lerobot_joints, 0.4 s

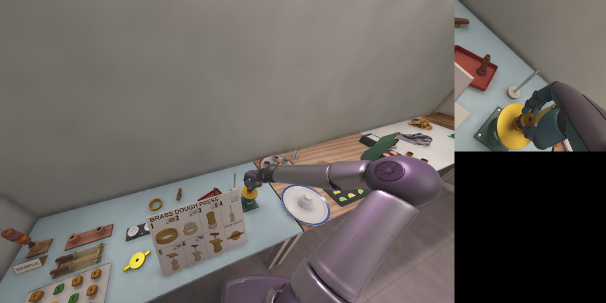R joints 44 45 55 111 -65 15 22, 543 63 161, -1 0 -100, 86 51 -1, 16, tips 10 31 123, 25 59 125, 7 64 125, -10 41 57, -21 41 52. Torso joints 680. Base. Camera 27 158 825, 77 4 -63, 5 -100 0
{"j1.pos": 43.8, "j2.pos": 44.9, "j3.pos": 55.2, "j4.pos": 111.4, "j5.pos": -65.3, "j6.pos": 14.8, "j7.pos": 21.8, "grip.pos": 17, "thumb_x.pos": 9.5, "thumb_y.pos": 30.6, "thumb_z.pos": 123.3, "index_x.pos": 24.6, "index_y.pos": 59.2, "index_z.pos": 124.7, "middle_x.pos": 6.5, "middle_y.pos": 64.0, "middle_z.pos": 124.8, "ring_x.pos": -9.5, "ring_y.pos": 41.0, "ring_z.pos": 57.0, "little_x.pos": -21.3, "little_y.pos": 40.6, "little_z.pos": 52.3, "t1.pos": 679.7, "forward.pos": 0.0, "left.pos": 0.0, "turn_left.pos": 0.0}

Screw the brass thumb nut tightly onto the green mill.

{"j1.pos": 15.3, "j2.pos": 30.5, "j3.pos": 22.2, "j4.pos": 114.7, "j5.pos": -91.2, "j6.pos": 3.9, "j7.pos": 78.1, "grip.pos": 0, "thumb_x.pos": 21.9, "thumb_y.pos": 67.2, "thumb_z.pos": 106.3, "index_x.pos": 20.3, "index_y.pos": 42.4, "index_z.pos": 117.6, "middle_x.pos": 5.4, "middle_y.pos": 44.8, "middle_z.pos": 115.8, "ring_x.pos": -10.5, "ring_y.pos": 42.9, "ring_z.pos": 55.7, "little_x.pos": -21.4, "little_y.pos": 41.6, "little_z.pos": 51.4, "t1.pos": 679.6, "forward.pos": 0.2, "left.pos": 0.0, "turn_left.pos": 0.0}
